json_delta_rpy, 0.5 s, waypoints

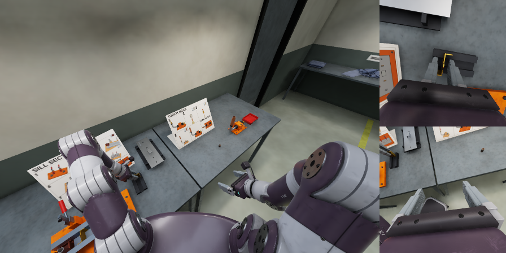R 295 -175 1111, 55 41 -73, 59 -81 -1, 94. L 393 378 902, 22 -28 -93, -79 -61 0, 26. Base. Camera 25 4 1711, 73 2 -69, 3 -100 0

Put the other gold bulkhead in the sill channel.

{"right": {"position": {"x": -0.2, "y": -0.1, "z": 0.0}}, "left": {"position": {"x": 0.3, "y": -1.3, "z": -2.7}, "rotation": {"roll": 0.1, "pitch": -0.1, "yaw": 0.6}, "grip": 0.00}, "base": {"forward": -0.1, "left": 0.0, "turn_left": 0.0}}
